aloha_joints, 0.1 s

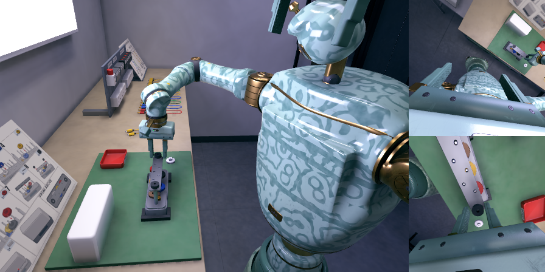R joints 102 77 -100 122 -124 102 132, 389 -355 135, 1 0 -100, 89 -47 1, 35. L joints 170 22 -102 82 -91 145 -173, 299 107 594, 17 0 -99, 0 -100 0, 110. Torso joints 329. Base. Camera 594 389 631, -40 -78 -48, -90 44 4
[2.973, 0.392, -1.773, 1.424, -1.582, 2.522, -3.019, 1.00, 1.777, 1.343, -1.747, 2.136, -2.168, 1.773, 2.299, 0.32, 0.329, 0.000, 0.000, 0.000]

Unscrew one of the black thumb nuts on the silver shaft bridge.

[2.973, 0.392, -1.774, 1.424, -1.582, 2.522, -3.019, 1.00, 1.739, 1.340, -1.705, 2.133, -2.181, 1.790, 2.628, 0.32, 0.329, 0.000, 0.000, 0.000]
